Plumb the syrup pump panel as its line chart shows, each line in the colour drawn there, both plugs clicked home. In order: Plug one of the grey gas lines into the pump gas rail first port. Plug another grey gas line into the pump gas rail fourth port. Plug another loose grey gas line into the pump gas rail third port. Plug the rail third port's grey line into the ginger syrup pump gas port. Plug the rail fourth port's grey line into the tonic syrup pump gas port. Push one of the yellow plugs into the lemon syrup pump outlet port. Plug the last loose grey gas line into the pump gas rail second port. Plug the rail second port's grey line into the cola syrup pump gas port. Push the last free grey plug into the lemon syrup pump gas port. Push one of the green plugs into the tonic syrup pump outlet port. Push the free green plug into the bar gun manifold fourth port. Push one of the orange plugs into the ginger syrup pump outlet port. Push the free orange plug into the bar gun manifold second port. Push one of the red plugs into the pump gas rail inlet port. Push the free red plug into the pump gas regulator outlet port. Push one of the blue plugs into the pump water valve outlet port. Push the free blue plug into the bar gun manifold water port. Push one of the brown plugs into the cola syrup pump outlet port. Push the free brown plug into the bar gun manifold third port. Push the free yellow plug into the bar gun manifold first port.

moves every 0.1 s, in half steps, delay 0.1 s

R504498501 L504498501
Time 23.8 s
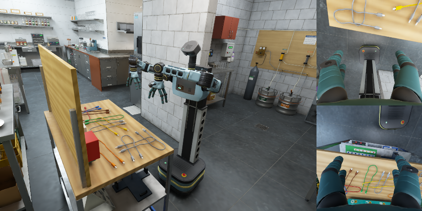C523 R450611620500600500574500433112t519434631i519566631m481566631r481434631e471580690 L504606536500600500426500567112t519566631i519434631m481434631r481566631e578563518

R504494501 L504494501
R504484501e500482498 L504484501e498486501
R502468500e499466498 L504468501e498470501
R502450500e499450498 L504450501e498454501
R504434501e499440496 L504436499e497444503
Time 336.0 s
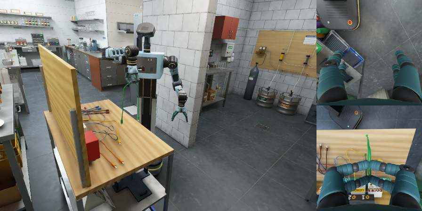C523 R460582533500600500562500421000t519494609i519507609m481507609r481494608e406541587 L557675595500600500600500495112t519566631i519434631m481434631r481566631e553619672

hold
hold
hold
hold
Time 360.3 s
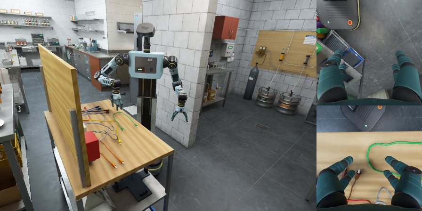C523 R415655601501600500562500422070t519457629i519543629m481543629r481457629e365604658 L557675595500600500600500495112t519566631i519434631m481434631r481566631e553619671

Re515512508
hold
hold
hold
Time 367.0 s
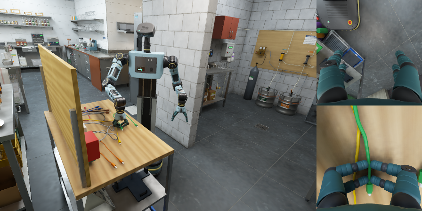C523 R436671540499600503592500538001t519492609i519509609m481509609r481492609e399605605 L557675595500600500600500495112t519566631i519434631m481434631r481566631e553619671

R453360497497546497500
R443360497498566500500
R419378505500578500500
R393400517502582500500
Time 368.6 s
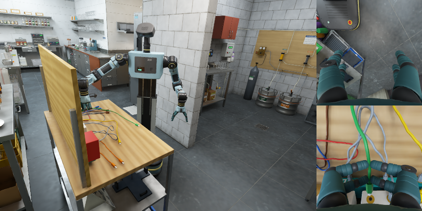C523 R369644547501600500562500421001t519492609i519509609m481509608r481492609e365594624 L557675595500600500600500495112t519566631i519434631m481434631r481566631e553619671

R490504491
hold
hold
hold
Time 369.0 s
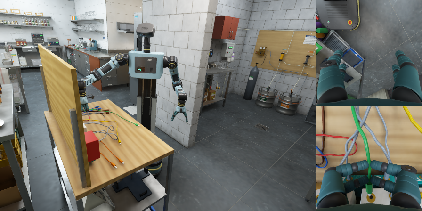C523 R366646545501600500562500421001t519492609i519509609m481509608r481492609e366594622 L557675595500600500600500495112t519566631i519434631m481434631r481566631e553619672

hold
R500498500
R499496496502498499500
R496496491503498495500
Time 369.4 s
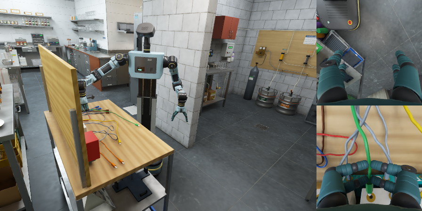C523 R365646545500600500562500421001t519492609i519509609m481509608r481492609e366594622 L557675595500600500600500495112t519566631i519434631m481434631r481566631e553619672

R495496488
R492496490503500497500
R492500492
R491502494
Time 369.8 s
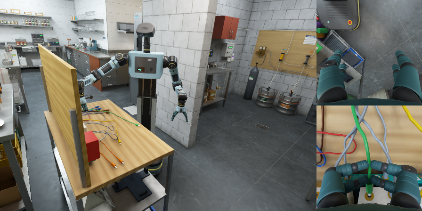C523 R364645543503600502562500422001t519492609i519509609m481509608r481492609e367593619 L557675595500600500600500495112t519566631i519434631m481434631r481566631e553619672

R491504496
R491502494
R491500494
R490498491
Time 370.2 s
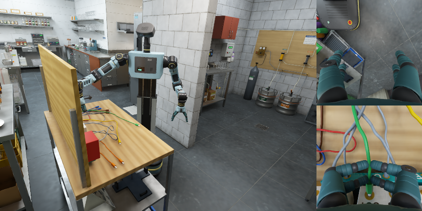C523 R363646542503600502562500422001t519492609i519509609m481509608r481492609e368592617 L557675595500600500600500495112t519566631i519434631m481434631r481566631e553619672

R488498491
R486498490
R484500490
R484500490
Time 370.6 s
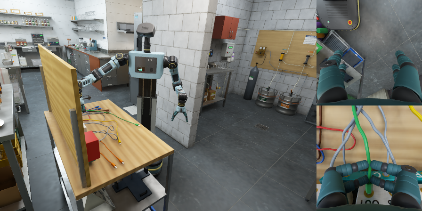C523 R362646540503600502562500422001t519492609i519509609m481509608r481491609e369592615 L557675595500600500600500495112t519566631i519434631m481434631r481566631e553619671

R482498489
R479498487
R475500486
R475502484
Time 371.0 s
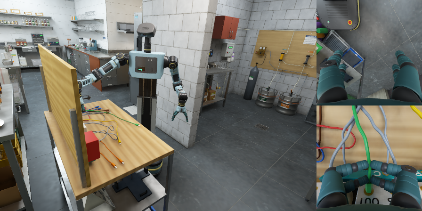C523 R360646539502600502562500422001t519492609i519509609m481509608r481491609e370591614 L558675596500600500600500495112t519566631i519434631m481434631r481566631e554619671

R477502484
R495504497
R496504499
hold
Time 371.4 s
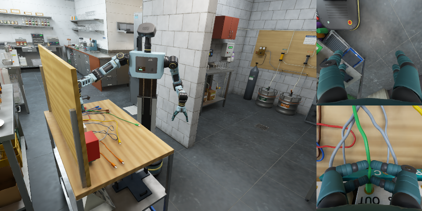C523 R360646539502600501562500422001t519492609i519509609m481509608r481491609e370591613 L558675596500600500600500495112t519566631i519434631m481434631r481566631e553619671

R495502497
hold
hold
R500500502
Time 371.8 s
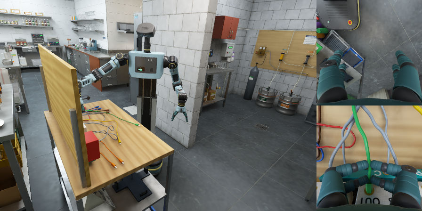C523 R360646539502600502562500422001t519492609i519509609m481509608r481491609e370591614 L557675595500600500600500495112t519566631i519434631m481434631r481566631e553619671

R506500508
R506500508
hold
hold
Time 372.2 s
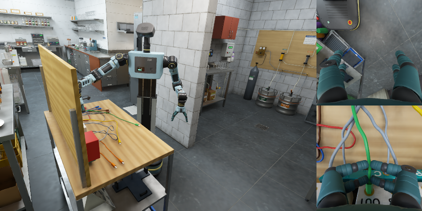C523 R360646540502600502562500422001t519492609i519509609m481509608r481492609e369592615 L557675595500600500600500495112t519566631i519434631m481434631r481566631e553619671

hold
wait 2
R505498503t500513488i500481482m500482483r500518482
R508498502t500501495i500493492m500494493r500506492
Rt500487501i500510501m500511501r500489501
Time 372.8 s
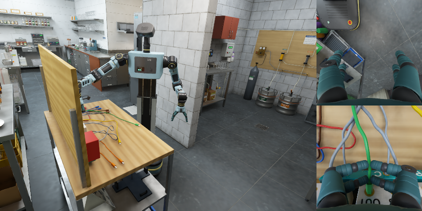C523 R360646540503600502562500422001t519492609i519509609m481509608r481491609e369592615 L557675595500600500600500495112t519566631i519434631m481434631r481566631e553619672

R508496502t500483502i500517502m500517502r500483502
Rt500482503i500520503m500519503r500481503
Rt500491501i500512502m500511502r500488502
R500494502t500497500i500505501r500495501
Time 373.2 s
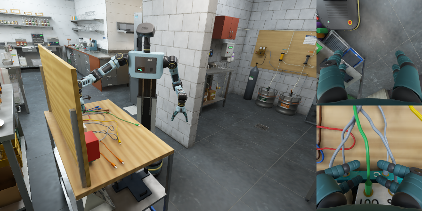C523 R362646540503600502562500422035t519474611i519525610m481525610r481475610e369592615 L557675595500600500600500495112t519566631i519434631m481434631r481566631e553619672

R501492502
R506476510
R518462519r500501500
R549454543497498503500r500501500
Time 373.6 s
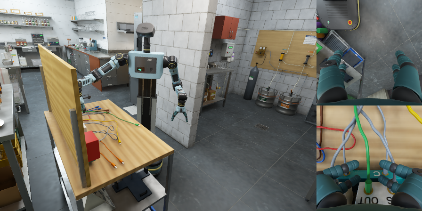C523 R362644540503600502562500422037t519474611i519527611m481526610r481473611e369591615 L557675595500600500600500495112t519566631i519434631m481434631r481566631e553619672

R583458563497494503500
R615472569497478503500
R634490559500458502500
R641506536500436500500
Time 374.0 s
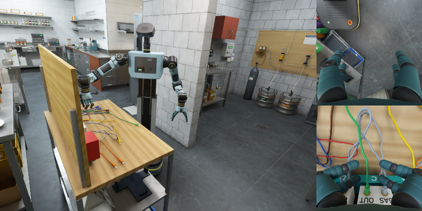C523 R375638549500600500567500426037t519474611i519527611m481526610r481474611e364593623 L557675595500600500600500495112t519566631i519434631m481434631r481566631e553619672

R642520518502422499500
R640524507502414499500r500499500
R639526503500410498500
R637526502500410498500
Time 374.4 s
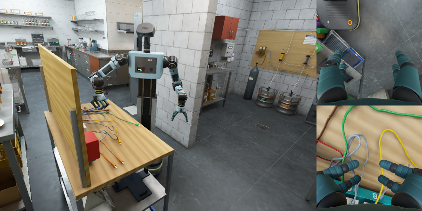C523 R398641552499600500592501461037t519474611i519527611m481526610r481474611e368597622 L557675595500600500600500495112t519566631i519434631m481434631r481566631e553619671

R637526504500410498500
R637526504500410498500
R635526502500410498500
R635526502499410498500
